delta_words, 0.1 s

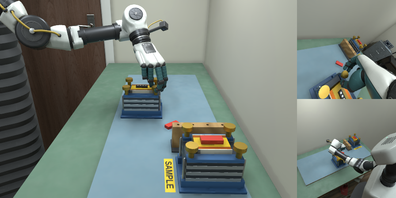R 18 277 714, 1 100 1, 47 0 -88, 31, tips 15 24 124, 24 70 125, 6 70 125, -10 40 66, -22 39 59. Base. Camera 398, -1 41 91, 100 1 0

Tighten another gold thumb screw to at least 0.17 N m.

R up 17 ccw 1 open 2t500499500i500500500m500501500r500500500l500500500 B500500500
